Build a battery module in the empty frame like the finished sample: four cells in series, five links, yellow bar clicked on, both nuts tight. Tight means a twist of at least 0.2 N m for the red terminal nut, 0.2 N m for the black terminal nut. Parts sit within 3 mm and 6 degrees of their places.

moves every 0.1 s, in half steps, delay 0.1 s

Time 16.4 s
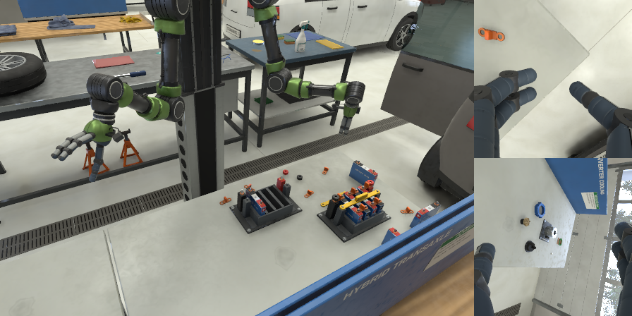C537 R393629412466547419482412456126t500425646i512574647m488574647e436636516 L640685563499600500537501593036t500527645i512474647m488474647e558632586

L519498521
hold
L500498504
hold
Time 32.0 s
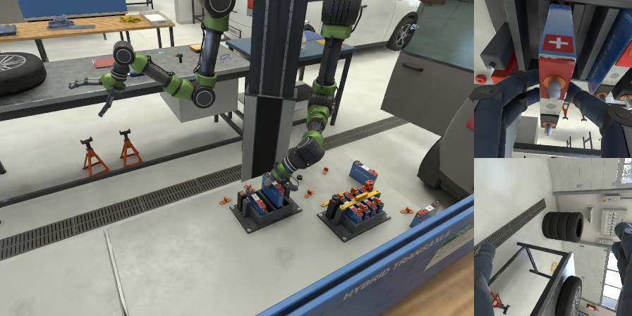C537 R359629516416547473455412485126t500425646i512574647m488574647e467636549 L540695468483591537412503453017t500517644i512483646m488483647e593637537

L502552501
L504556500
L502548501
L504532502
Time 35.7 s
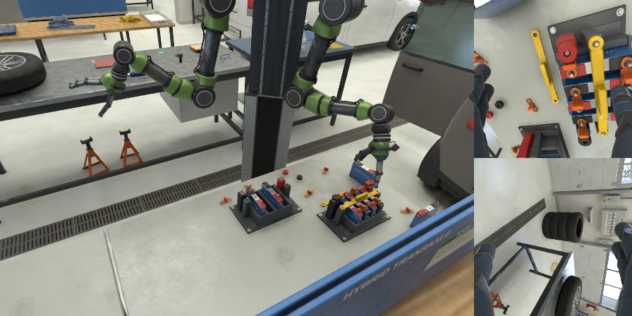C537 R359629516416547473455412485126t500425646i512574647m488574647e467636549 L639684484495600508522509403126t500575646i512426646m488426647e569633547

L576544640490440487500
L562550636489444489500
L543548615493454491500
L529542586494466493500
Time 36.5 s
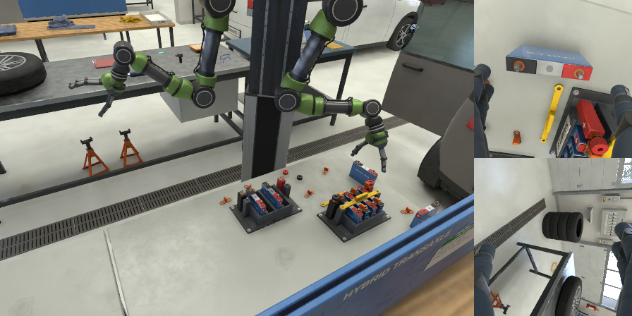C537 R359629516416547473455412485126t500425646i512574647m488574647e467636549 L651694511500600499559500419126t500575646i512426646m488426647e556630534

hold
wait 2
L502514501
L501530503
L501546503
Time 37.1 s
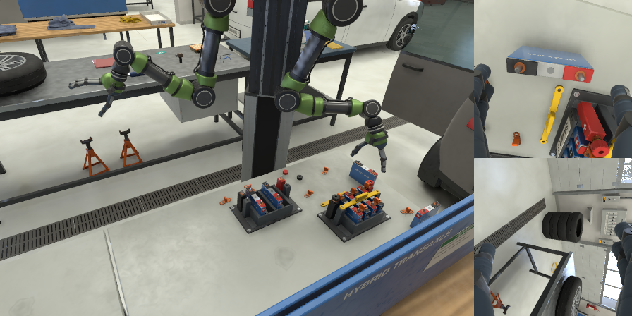C537 R359629516416547473455412485126t500425646i512574647m488574647e467636549 L651695511500600500559500419126t500575646i512426646m488426647e556630534

L501554503
L501556503
L502550501
L501536503
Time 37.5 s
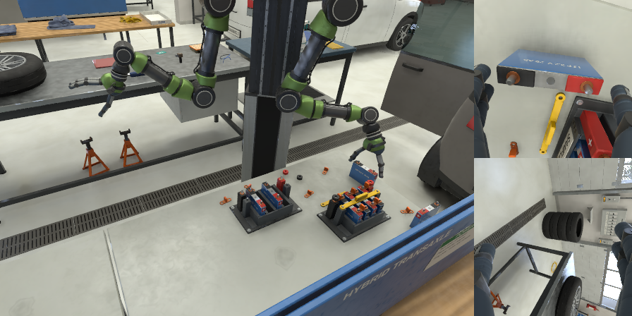C537 R359629516416547473455412485126t500425646i512574647m488574647e467636549 L651704511500600500559500419126t500575646i512426646m488426647e557631534

hold
hold
L502502501t500496500i500505500m500504500
Lt500488500i500512500m500512500
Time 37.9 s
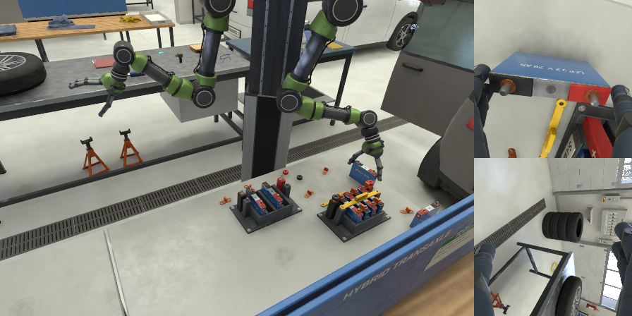C537 R359629516416547473455412485126t500425646i512574647m488574647e467636549 L651706512500600500559500419126t500574646i512427647m488427647e558631534

Li500512500m500512500
Lt500500501i500500501m500499500
Lt500495503i500505503m500500502
Lt500486505i500512505m500507504
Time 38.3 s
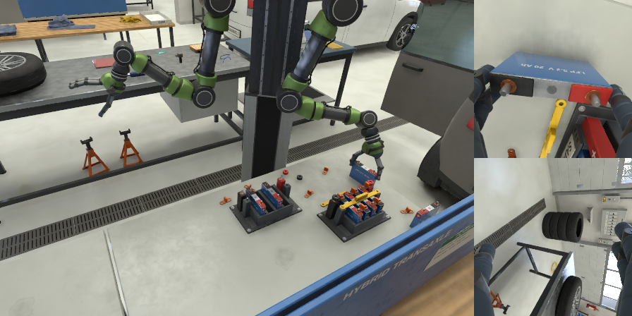C537 R359629516416547473455412485126t500425646i512574647m488574647e467636549 L651706512500600500559500419119t500568647i512431647m488433647e558631534

Lt500481504i500516504m500514504
Lt500482503i500517503m500513502
Lt500483502i500520503m500506500
Lt500483502i500523504m500500499
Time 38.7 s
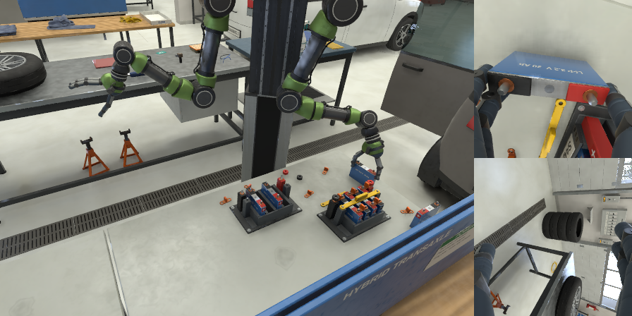C537 R359629516416547473455412485126t500425646i512574647m488574647e467636549 L651706511500600500559499419107t500562648i512430647m488446651e558631534

Li500526504
Lm500499500
hold
L501496498502502501500
L500482494502506501500
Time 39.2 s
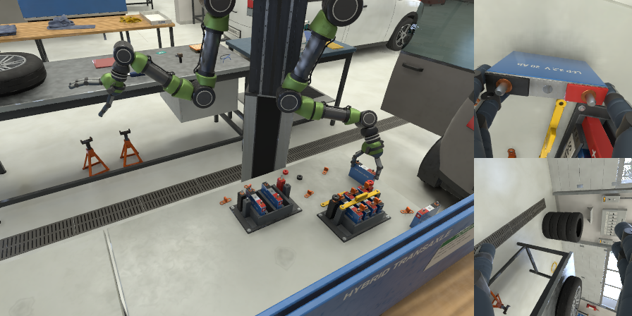C537 R359629516416547473455412485126t500425646i512574647m488574647e467636549 L651706512500600499559499419107t500561648i512429646m488445650e558631534

L500458485502512501500
L496420468500524500500
L492388451500536500500
L485362437500548500500t500486502i500528505
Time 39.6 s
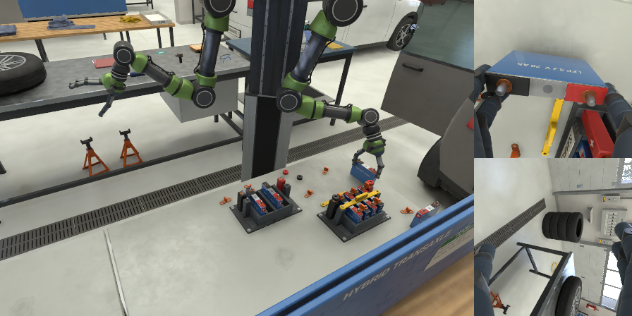C537 R359629516416547473455412485126t500425646i512574647m488574647e466636549 L651699508500600500552500415107t500561648i512429646m488445650e557631536

L479354426500556500500
L469360413499566502500
L456376402499576502500
L441406387499588502500
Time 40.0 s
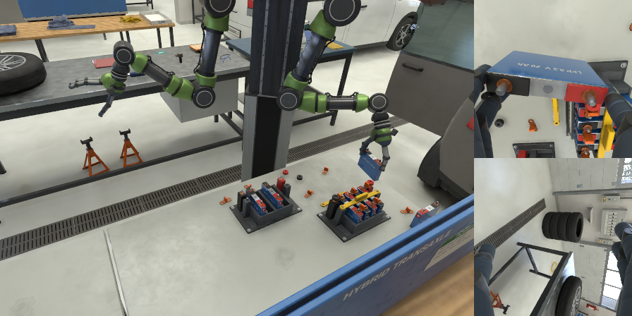C537 R359629516416547473455412485126t500425646i512574647m488574647e467636549 L647678496501600500524500403107t500561648i512429646m488445650e563632541

L423436377497600501500
L407464375497606503500
L390482378497610503500
L378492388497608503500i500529505
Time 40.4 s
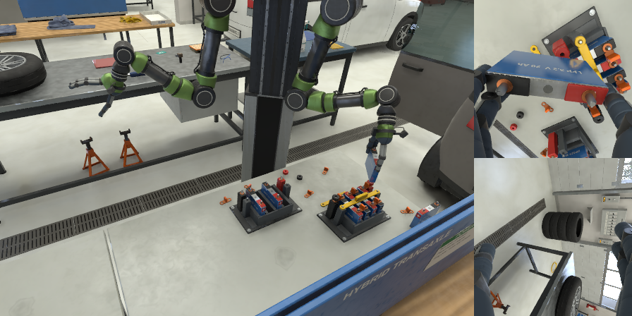C537 R359629516416547473455412485126t500425646i512574647m488574647e467636549 L636668477500600500472500404107t500561648i512430646m488445650e575635544

L367496399497608503500
L359496411497606503500
L350498422497606503500
L344498437497604503500
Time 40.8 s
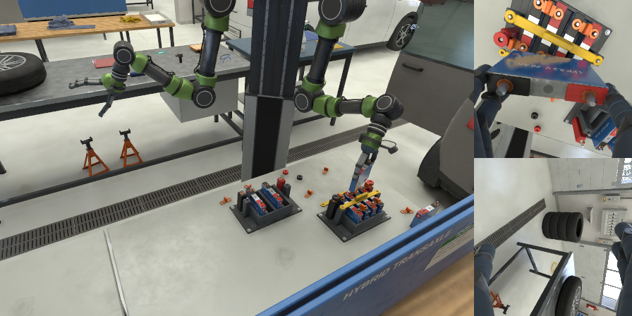C537 R359629516416547473455412485126t500425646i512574647m488574647e467636549 L615668461500600499423500436107t500562648i512430646m488445650e585636541

L338498452495602502500
L334498472491600501500
L333500489486600498500
L333504506481598499500
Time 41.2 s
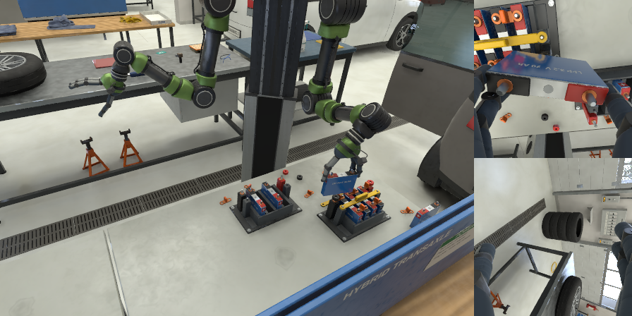C537 R359629515416547473455412485126t500425646i512574647m488574647e467636549 L590668453500600497401499486107t500562648i512430646m488445650e590637538

L333506521477598499500
L336510536476596501500
L337514547478596500500i500530505
L344524556483594499500
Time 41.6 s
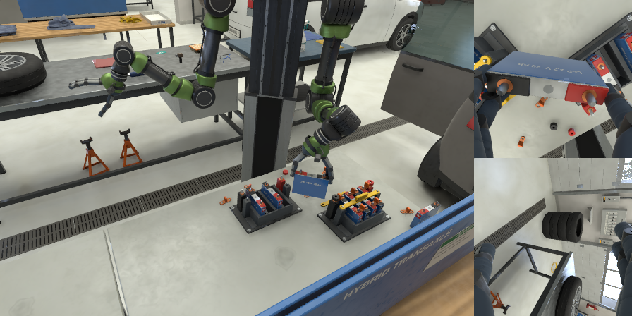C537 R359629516416547473455412485126t500425646i512574647m488574647e467636549 L564669455498599486407503538107t500562648i512430646m488445650e592637539

L353540562489590500500
L371568555503578497500
L391590543516564492500
L419592527522546488500
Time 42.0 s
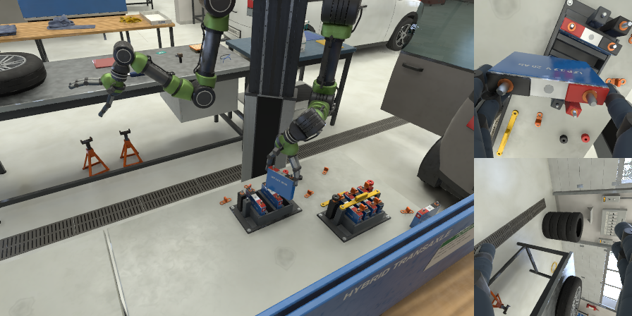C537 R359629516416547473455412485126t500425646i512574647m488574647e467636549 L541677463493599485434507575108t500562648i512431647m488445650e593637534

L446576514522530488500
L473548508
L490522504
hold
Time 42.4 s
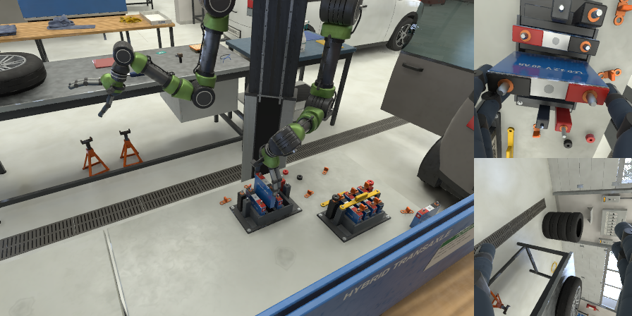C537 R359630515416547473455412485126t500425646i512574647m488574647e467636549 L532689466498600497448502585108t500562648i512431647m488445650e588637526

hold
Lt500485502m500498499
hold
L500496500500500500500
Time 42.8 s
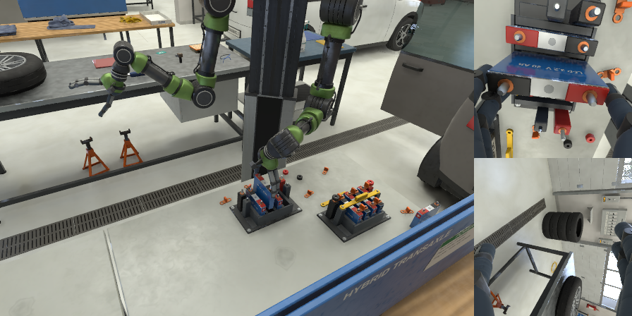C537 R359629516416547473455412485126t500425646i512574647m488574647e467636549 L532689466497600497448501586108t500563648i512431647m488445650e588637526

L502498496503500497500
L502500494507500494500
L503508497
L504516500
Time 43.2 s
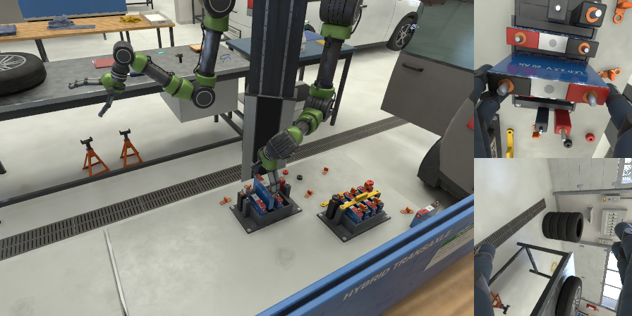C537 R359629516416547473455412485126t500425646i512574647m488574647e467636549 L532690465499600499448500586108t500563647i512431647m488444650e587637524

L502524501
L502530501
L502540501
L502548501
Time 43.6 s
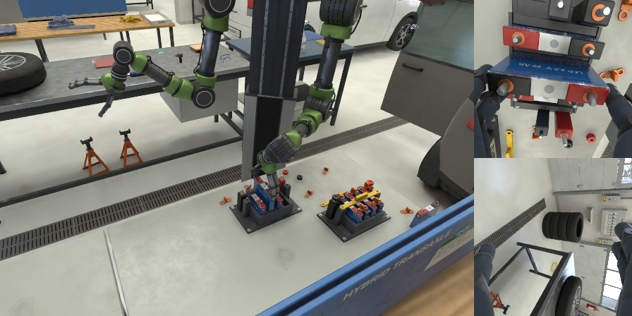C537 R359629516416547473455412485126t500425646i512574647m488574647e467636549 L532694465500600500448500586108t500563647i512431647m488444649e586637523

L502550501
L502544501
L503528503500500500500
L503514503
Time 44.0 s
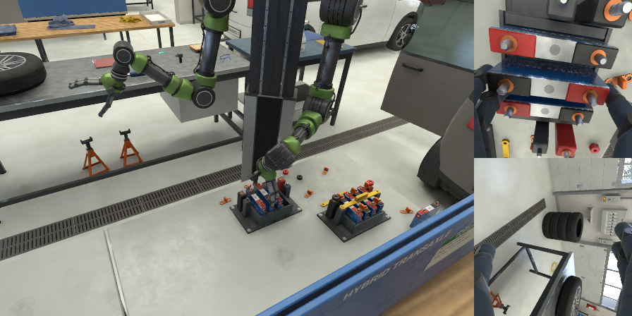C537 R359629516416547473455412485126t500425646i512574647m488574647e467636549 L532702465500600500448500586108t500563647i512431647m488444649e586637523

hold
hold
Lt500485502i500530504
L502498501
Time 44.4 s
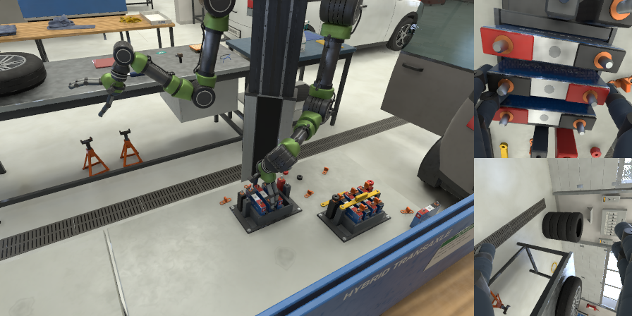C537 R359629516416547473455412485126t500425646i512574647m488574647e467636549 L532703465501600500448500586109t500563647i512431647m488444649e586637523

L502500501t500489502i500523504
Lt500496501i500507502
L502498501t500501500i500499500
L502496501t500502500i500497500m500497500
L502494501t500503501i500497501m500496501
L502486501t500503501m500495501
L504476500t500506500m500487499
L508464497497502503500t500506499m500484497
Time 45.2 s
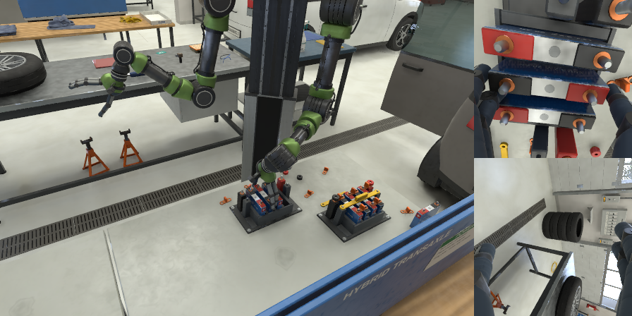C537 R359629516416547473455412485126t500425646i512574647m488574647e467636549 L532702465500600500448500585118t500568648i512426647m488439650e586637523

L514452488489504506500t500505498i500500499m500484495
L522432468470510516500m500494497
L535416447450516522500t500502499m500500499
L562412435439522522500i500499500
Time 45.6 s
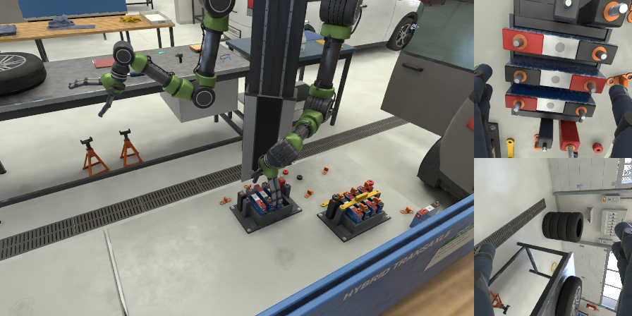C537 R359629516416547473455412485126t500425646i512574647m488574647e467636549 L534694462495600492451505587126t500574646i512427647m488424646e589637527

L589418431434528514500
L616432436439530501500
L633446441444532490500
L643458449453530478500
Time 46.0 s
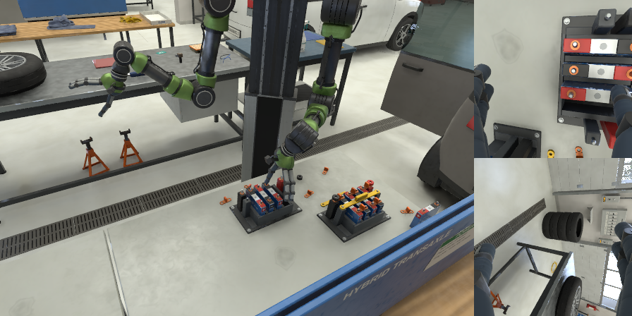C537 R359629516416547473455412485126t500425646i512574647m488574647e467636549 L547682450485591460463532587126t500575646i512426647m488426647e594637538

L648466456458528472500
L652472462465526464500
L656474470471524460500
L658478475479522457500
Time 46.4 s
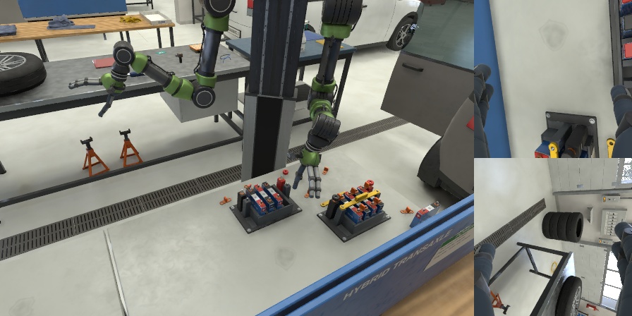C537 R359629516416547473455412485126t500425646i512574647m488574647e467636549 L570676443489581443483555582126t500575646i512426647m488426647e593636544

L657482481486522455500
L660490486496522453500
L660496491503522451500
L661504498513522453500
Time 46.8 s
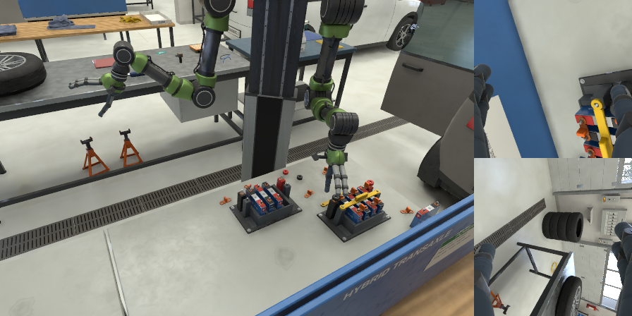C537 R359629516416547473455412485126t500425646i512574647m488574647e466636549 L595673439500578438507562578126t500575646i512426647m488426647e590636544

L661514504520522456500
L660524510530524460500
L657534518536526465500
L654542525546530472500
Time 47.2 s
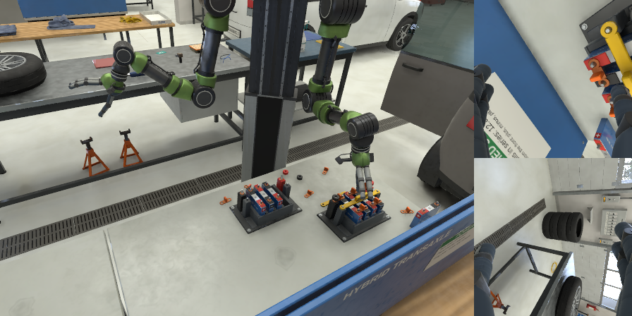C537 R359629516416547473455412485126t500425646i512574647m488574647e466636549 L620675440511583446531549581126t500575646i512426647m488426647e589637537

L651548533554532479500
L649550543565536490500
L647550548569540501500
L648546546567544511500
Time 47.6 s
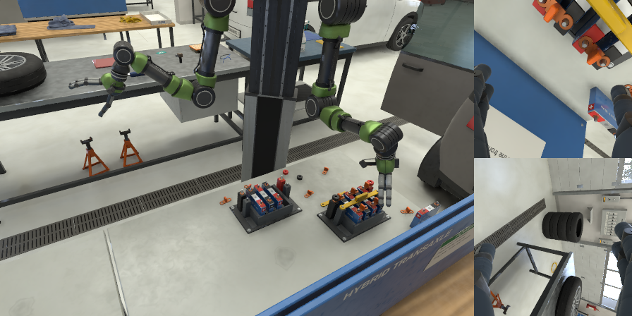C537 R359629516416547473455412485126t500425646i512574647m488574647e466636549 L643683446511595470550521584126t500575646i512426647m488426647e594637524

L650542541558546516500
L654536525543546511500
L658532510524546506500
L657530498510544502500
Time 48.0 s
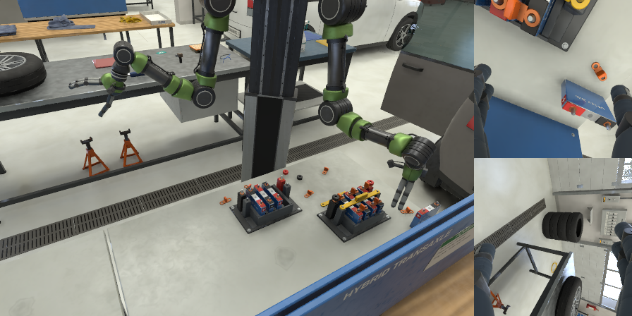C537 R359629516416547473455412485126t500425646i512574647m488574647e467636549 L666690452500600498569502572126t500575646i512426647m488426647e606634510

L648528492503542499500
L623522491501536498500
L593516491499526497500
L556510495499516497500
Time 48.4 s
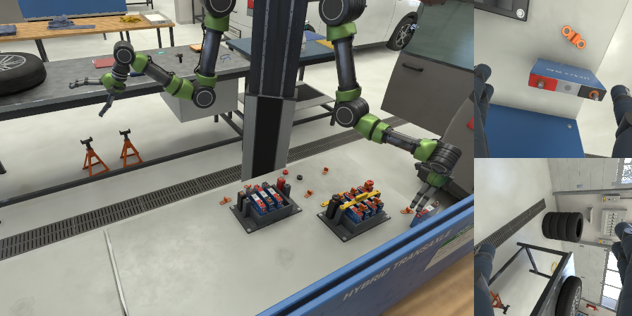C537 R360629516416547473455412485126t500425646i512574647m488574647e467636549 L688694451499600501583500556126t500575646i512426647m488426647e617629504

hold
L509502499
hold
L500498500500500500500
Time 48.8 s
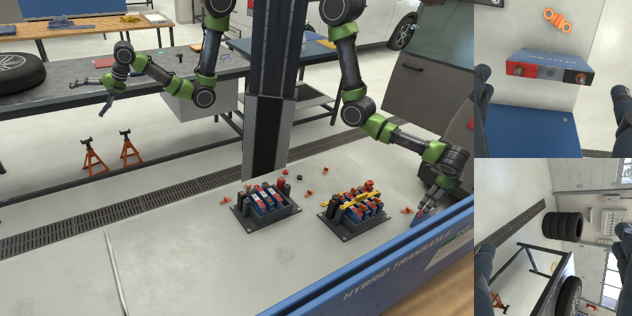C537 R360629516416547473455412485126t500425646i512574647m488574647e467636549 L694695451500600501586500552126t500575646i512426647m488426647e619628503

hold
hold
L500512500
L498524499498502499500
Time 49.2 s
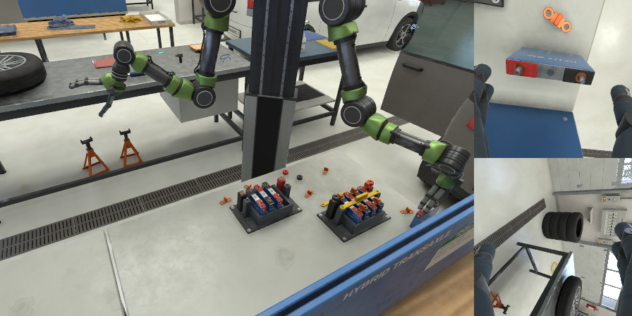C537 R360629516416547473455412485126t500425646i512574647m488574647e467636549 L694695450500600501586500552126t500575646i512426647m488426647e619628502

L498538499
L497546501
L497548501
L499544502
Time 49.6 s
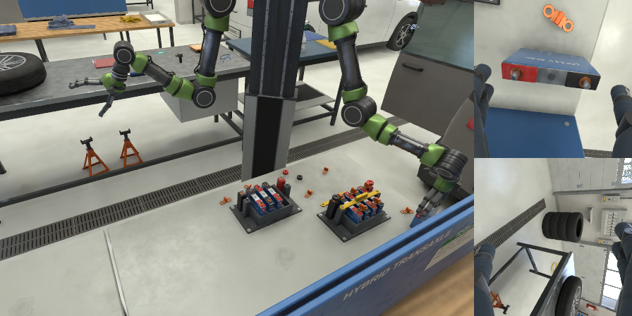C537 R360629516416547473455412485126t500425646i512574647m488574647e467636549 L693701450500600500586500551126t500575646i512426647m488426647e620628502

L499530502
L499516502
hold
Lt500496500i500504500m500505500
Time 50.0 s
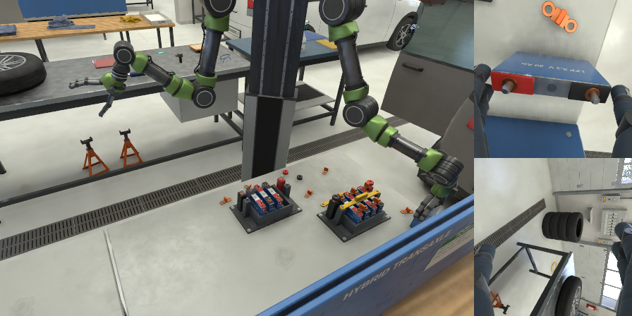C537 R360629516416547473455412485126t500425646i512574647m488574647e467636549 L693706450500600500586500551126t500575646i512426647m488426647e620627501

Lt500488500i500512500m500512500
Lm500511500
Lt500499500i500501500m500500501
Lt500494503i500506503m500502502
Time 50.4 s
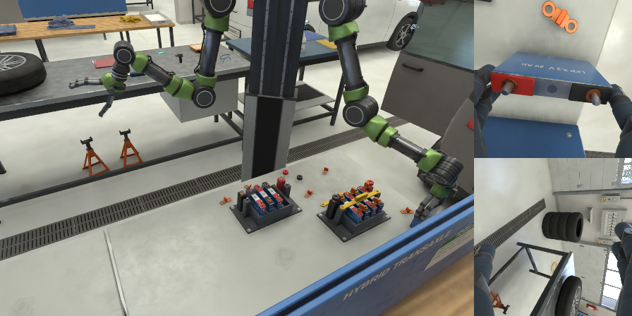C537 R360629516416547473455412485126t500425646i512574647m488574647e467636549 L693706450500600500586500551115t500567645i512433646m488437647e620627501

Lt500484505i500513504m500509503
Lt500480504i500516504m500514503
L499500502t500481503i500519504m500512502
Lt500483502i500521504
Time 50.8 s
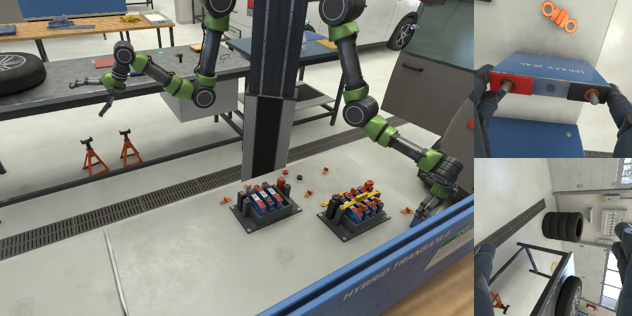C537 R360629516416547473455412485126t500425646i512574647m488574647e467636549 L693706450500600500586500551109t500563648i512431647m488444650e620627501

Lt500484502i500524504m500504500
Li500526504m500501500
Lm500500499
hold
